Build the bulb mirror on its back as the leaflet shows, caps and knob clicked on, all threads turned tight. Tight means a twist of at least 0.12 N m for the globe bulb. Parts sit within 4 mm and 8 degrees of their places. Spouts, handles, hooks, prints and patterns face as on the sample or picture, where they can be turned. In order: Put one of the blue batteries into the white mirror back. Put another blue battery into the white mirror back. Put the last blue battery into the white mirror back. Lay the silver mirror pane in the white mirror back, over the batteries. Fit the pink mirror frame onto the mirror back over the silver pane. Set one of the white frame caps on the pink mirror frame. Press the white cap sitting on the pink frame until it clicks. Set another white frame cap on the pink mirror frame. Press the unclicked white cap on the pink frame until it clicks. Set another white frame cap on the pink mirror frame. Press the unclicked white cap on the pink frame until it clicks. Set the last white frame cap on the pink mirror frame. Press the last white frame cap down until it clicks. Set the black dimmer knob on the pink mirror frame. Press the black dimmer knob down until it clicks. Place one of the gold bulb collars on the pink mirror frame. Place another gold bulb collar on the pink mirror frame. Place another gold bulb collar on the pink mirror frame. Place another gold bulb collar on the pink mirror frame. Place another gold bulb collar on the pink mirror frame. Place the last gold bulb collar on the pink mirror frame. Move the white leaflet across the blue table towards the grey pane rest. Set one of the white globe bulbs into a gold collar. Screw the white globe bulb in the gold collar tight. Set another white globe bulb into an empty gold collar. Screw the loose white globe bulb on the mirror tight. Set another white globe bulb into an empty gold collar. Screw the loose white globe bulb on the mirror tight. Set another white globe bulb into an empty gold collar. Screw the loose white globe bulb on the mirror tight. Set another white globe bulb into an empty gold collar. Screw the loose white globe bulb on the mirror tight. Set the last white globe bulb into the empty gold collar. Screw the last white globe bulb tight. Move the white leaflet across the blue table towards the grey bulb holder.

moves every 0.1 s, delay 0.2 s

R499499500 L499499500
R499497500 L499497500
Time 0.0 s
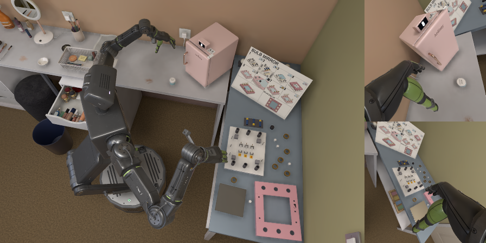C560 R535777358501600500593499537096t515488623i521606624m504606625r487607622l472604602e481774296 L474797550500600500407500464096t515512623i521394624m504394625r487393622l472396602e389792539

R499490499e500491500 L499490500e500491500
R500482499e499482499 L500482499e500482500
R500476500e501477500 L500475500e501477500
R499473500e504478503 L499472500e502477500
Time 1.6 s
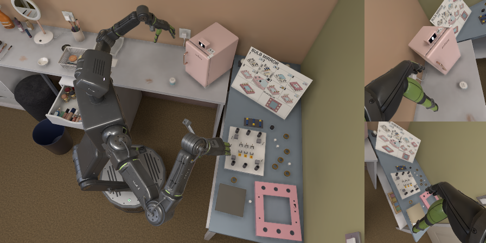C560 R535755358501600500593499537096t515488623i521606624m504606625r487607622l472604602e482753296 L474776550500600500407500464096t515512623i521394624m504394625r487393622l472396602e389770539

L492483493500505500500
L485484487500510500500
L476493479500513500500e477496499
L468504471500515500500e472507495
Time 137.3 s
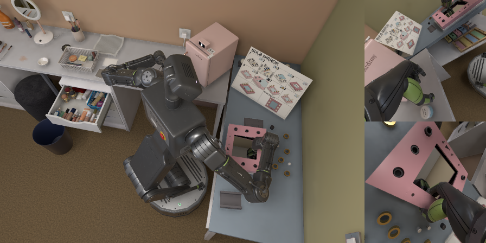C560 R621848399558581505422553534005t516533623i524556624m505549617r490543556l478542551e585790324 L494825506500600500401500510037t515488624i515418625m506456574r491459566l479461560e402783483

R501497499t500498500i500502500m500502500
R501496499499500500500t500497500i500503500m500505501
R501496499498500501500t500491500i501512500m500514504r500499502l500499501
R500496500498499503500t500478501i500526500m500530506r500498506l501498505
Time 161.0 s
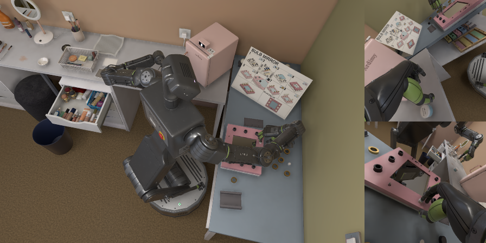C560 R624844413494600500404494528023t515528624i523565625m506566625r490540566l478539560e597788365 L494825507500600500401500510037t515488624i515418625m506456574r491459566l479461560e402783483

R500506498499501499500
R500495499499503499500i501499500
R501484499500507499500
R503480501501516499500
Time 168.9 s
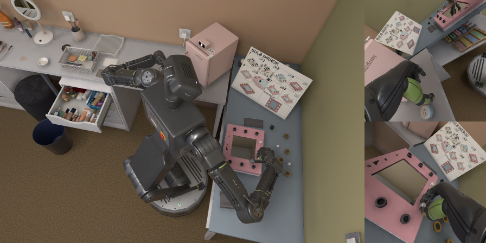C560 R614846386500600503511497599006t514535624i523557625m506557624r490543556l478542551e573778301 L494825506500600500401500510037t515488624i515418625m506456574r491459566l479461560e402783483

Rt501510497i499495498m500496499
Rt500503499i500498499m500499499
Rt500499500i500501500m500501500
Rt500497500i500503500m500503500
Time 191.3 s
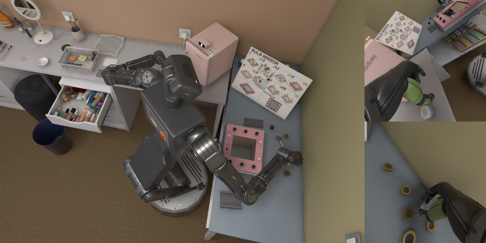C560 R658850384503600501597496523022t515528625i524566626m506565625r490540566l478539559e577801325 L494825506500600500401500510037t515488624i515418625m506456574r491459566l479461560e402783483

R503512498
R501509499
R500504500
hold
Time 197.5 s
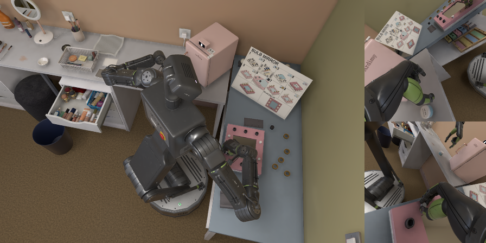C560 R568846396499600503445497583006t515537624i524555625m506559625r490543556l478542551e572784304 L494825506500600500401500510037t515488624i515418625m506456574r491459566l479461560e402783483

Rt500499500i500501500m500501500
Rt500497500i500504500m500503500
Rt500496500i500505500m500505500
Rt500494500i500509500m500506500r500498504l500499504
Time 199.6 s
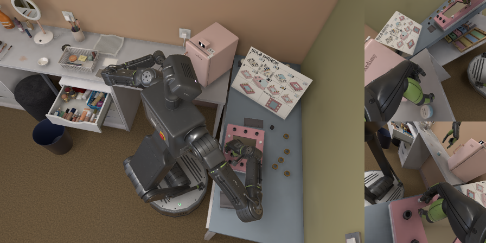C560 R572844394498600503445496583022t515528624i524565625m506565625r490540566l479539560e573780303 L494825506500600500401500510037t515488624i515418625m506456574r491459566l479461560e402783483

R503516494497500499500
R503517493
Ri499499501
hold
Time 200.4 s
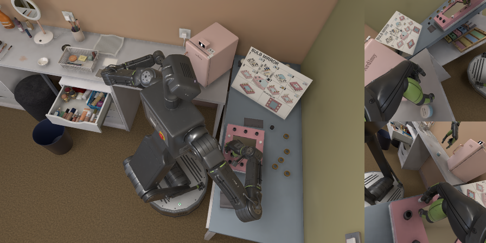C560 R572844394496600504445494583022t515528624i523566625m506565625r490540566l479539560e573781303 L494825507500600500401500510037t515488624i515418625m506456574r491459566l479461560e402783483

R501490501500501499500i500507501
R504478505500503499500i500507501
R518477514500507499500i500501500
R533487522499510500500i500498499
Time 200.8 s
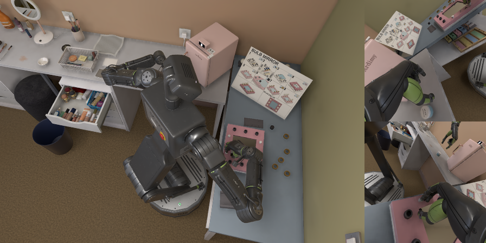C560 R573843393496600504446494584032t515524624i523571626m506570625r490540566l479539560e573779303 L494825506500600500401500511037t515488624i515418625m506456574r491459566l479461560e402784483

R541496527499511500500i500497499
R544501528500511499500
R544503529500512499500
R543503528500512499500
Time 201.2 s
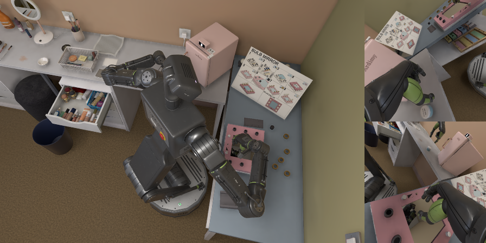C560 R584836402497600504457495590033t515523624i523571625m506570625r490540566l479539560e577785309 L494825506500600500401500510037t515488624i515418625m506456574r491459566l479461560e402783483

R543502528500511499500
R543502527500511499500
R543503528500511499500
R543503528499511499500
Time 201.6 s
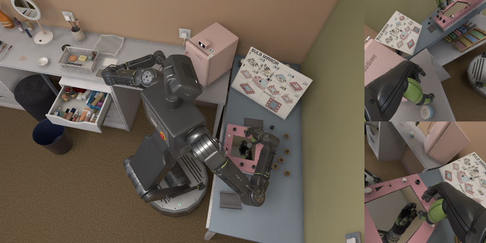C560 R603838415498600504473495596032t515523624i523571625m506570625r490540566l479539560e582793323 L494825506500600500401500510037t515488624i515418625m506456574r491459566l479461560e402783483

R543503528499511499500
R543503527500511499500
R542504526500511499500
R539506524500511499500
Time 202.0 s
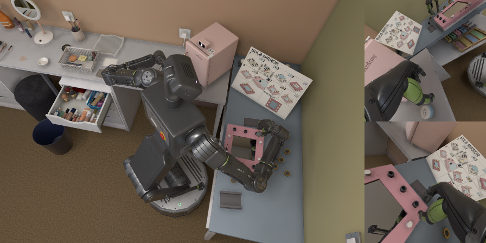C560 R622839427499600504489496599032t515523624i523571625m506570625r490540566l479539560e588797339 L494825507500600500401500510037t515488624i515418625m506456574r491459566l479461560e402783483

R531512520500510499500
R523517514500509498500
R513516507500506498500
R505513502
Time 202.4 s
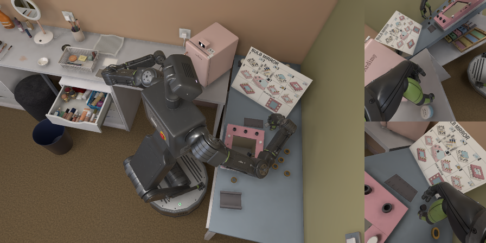C560 R638842439499600503505497600032t515523624i523571625m506570625r490540566l479539560e592796356 L494825507500600500401500510037t515488624i515418625m506456574r491459566l479461560e402783483

R502507499
hold
R500500499501501500500
hold
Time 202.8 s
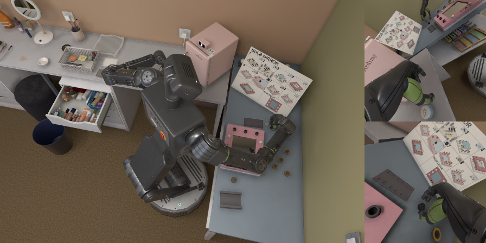C560 R642848441500600503510497599032t515523624i523571625m506570625r490540566l479539560e591797360 L494825507500600500401500510037t515488624i515418625m506456574r491459566l479461560e402783483

R499499499500500500500
hold
hold
hold
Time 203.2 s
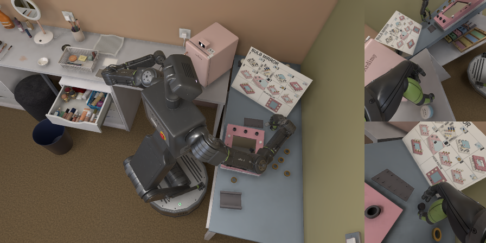C560 R642848441500600504511496599032t515523624i523571625m506570625r490540566l479539560e591797360 L494825507500600500401500510037t515488624i515418625m506456574r491459566l479461560e402783483

hold
hold
R499499498
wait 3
R503502502
R507505504
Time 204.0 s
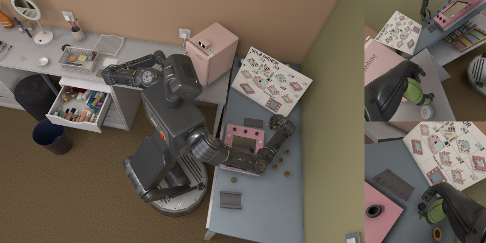C560 R642848441500600504511496599032t515523624i523571625m506570625r490540566l479539560e591797360 L494825507500600500401500510037t515488624i515418625m506456574r491459566l479461560e402783483

R507510505
R505513503
R501513501
R500509499
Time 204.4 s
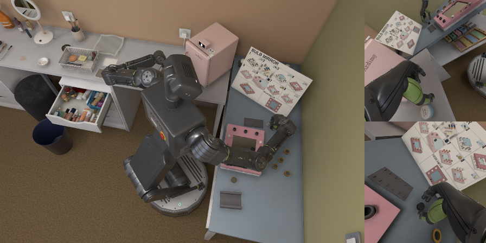C560 R644851442500600503511497599032t515523624i523571625m506570625r490540566l479539560e591797364 L494825507500600500401500510037t515488624i515418625m506456574r491459566l479461560e402783483

R499505499
hold
R500499499
hold
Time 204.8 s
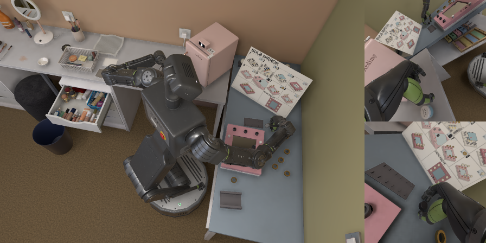C560 R644856443500600503511497599032t515523624i523571625m506570625r490540566l479539560e590797366 L494825507500600500401500510037t515488624i515418625m506456574r491459566l479461560e402783483

Rt500504500i500495500m500495500
Ri500490500m500491500
Rt500504500i500496500m500496500
Rt500504500i500495500m500496500
Rm500497500
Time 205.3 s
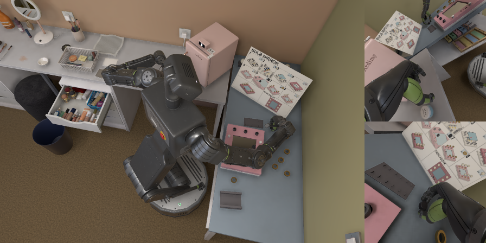C560 R644856443500600503511497599023t515527624i523564625m506564625r490540566l479539560e590797366 L494825507500600500401500510037t515488624i515418625m506456574r491459566l479461560e402783483

Rt500501500
Rt500505499i500499499m500498499r500500499l500500499
Rt501513497i499496499m500496498r500500497l500500498
Rt502518495i499494498m500494497l501500497
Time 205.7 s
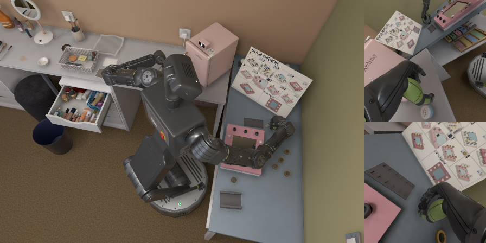C560 R645856443500600503511496599020t515527625i523562625m506563625r490540566l479539560e590797366 L494825507500600500401500510037t515488624i515418625m506456574r491459566l479461560e402783483

R499498499t501516495r500500497
R499495499t501516495i499491497m499490496r500500497l501501497
R499491499r500500497
R498486499500499500500r500500497l500500498
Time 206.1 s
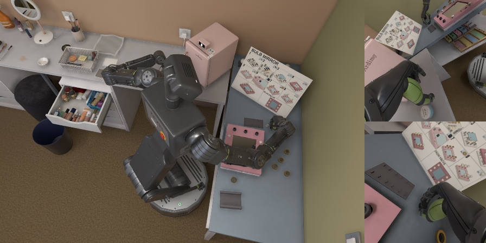C560 R644855443500600503511497599017t516531624i523562625m507563625r490540563l479539557e590797366 L494825507500600500401500510037t515488624i515418625m506456574r491459566l479461560e402783483

R493475497500496500500t500513496i499493498m500492497r500500497l500500498
R485467493500492500500t500510497i499494499m500493498l500500498
R472470486500489500500r500501497l500501498
R459479481500488501500t500513496i499494498m500493497
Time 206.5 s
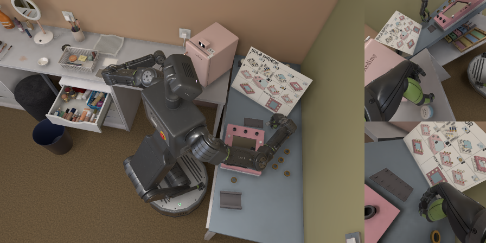C560 R642847442501600503507497600017t515530624i524562625m506563625r491540559l479539553e591796363 L494826507500600500401500510037t515488624i515418625m506456574r491459566l479461560e402783483

R452488478500488501500t501515496i499493498m500492497l500501499e492503460
R450494478501487501500t501517495i499493497m500492496r499501499l500501499
R450497478501488501500
R449497478500488501500r499502499l500501499
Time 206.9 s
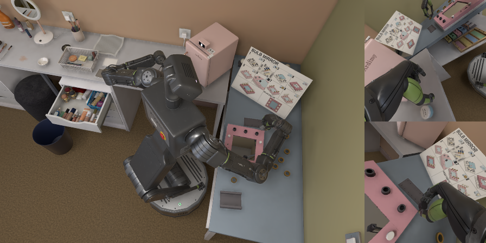C560 R625839434500600503489497599017t515530624i524561625m506562625r491541557l479541552e590797349 L494825507500600500401500510037t515488624i515418625m506456574r491459566l479461560e402783483

R449497478500488501500
R450498478500488500500
R451498479500488500500
R451497479500488501500
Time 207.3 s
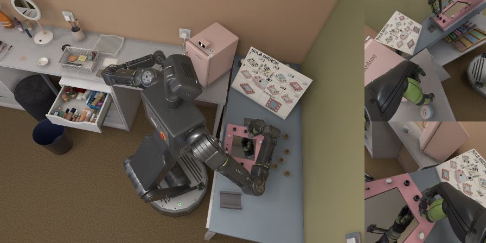C560 R603838424500600503471497596017t515530624i524561625m506562625r490543556l478542551e585797334 L494825507500600500401500510037t515488624i515418625m506456574r491459566l479461560e402783483

R451497479500488501500
R453498479500489501500
R458502482500489501500
R466505486500490501500
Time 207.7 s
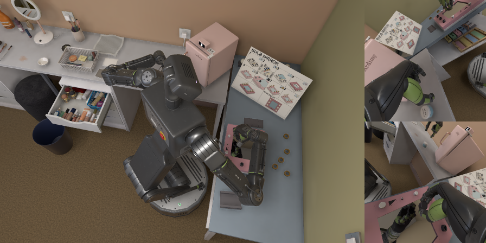C560 R582838415499600503455497589017t515530624i524561625m506562625r490543556l478542551e580795322 L494825507500600500401500510037t515488624i515418625m506456574r491459566l479461560e402783483

R481509492500494501500t501514496i499494499m500493498
R494511497t500512497i499496499m500494498
R500508499
R501504500
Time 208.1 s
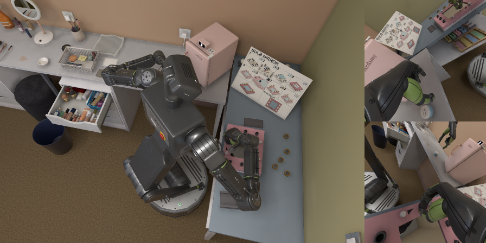C560 R570840409498600503445497584017t515530624i524561625m506562625r490543556l478542551e577793316 L494825506500600500401500510037t515488624i515418625m506456574r491459566l479461560e402783483

hold
hold
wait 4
R501500501
hold
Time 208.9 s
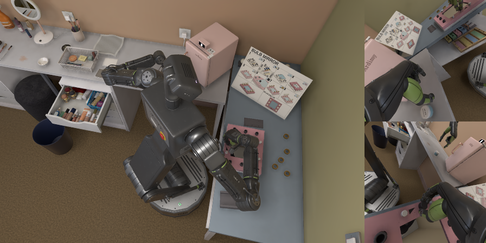C560 R570842409498600503445496583017t515530624i524561625m506563625r490543556l478542551e576794316 L494825506500600500401500510037t515488624i515418625m506456574r491459566l479461560e402783483

hold
hold
R501502499502500499500
R501505499504500498500
R501508499
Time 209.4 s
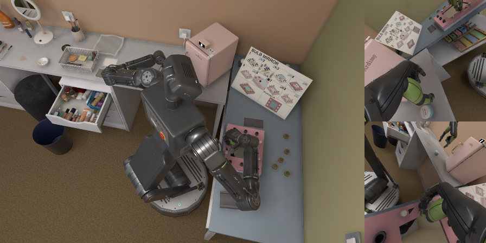C560 R570842410498600503445496583017t515530624i524561625m506563625r490543556l478542551e576794316 L494825506500600500401500510037t515488624i515418625m506456574r491459566l479461560e402783483

R501508499
R501505500
hold
Rt501513496i499495498
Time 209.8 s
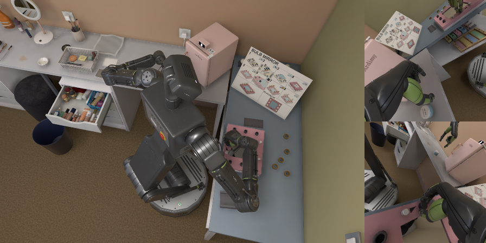C560 R571845409500600506445494583017t515530624i524561625m506563625r490543556l478542551e575794315 L494825506500600500401500510037t515488624i515418625m506456574r491459566l479461560e402783483

Rt501514496i499494498m499492497
Rt501512497i499495499m500494498
Rt500504499i500498500m500498499
Rt499499500i500501500m500501500
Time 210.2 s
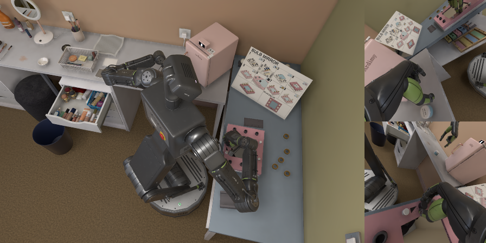C560 R571846410500600506445494583017t515530624i524562625m506563625r490543556l478542551e575795315 L494825506500600500401500510037t515488624i515418625m506456574r491459566l479461560e402783483

Rt499497500i500503500m500503500
Rt499495500i500505500m500505500
Rt499493500i500508500m500508500r500498504l500498504
Rt500495500m500505500r500499504l500499503
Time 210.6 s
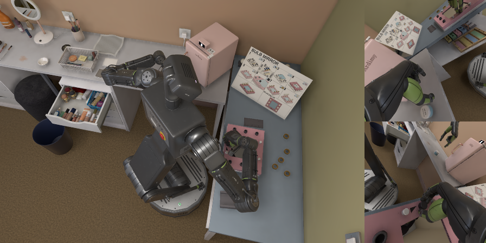C560 R571846410500600506445494583021t516528624i524563625m506564625r490543556l478542551e575795315 L494825506500600500401500510037t515488624i515418625m506456574r491459566l479461560e402783483

Rt500498500r500498507l501498505
R499498500i500501500l501499503
R500493500499500500500r500500503
R501489499498500501500r500500502l500500502
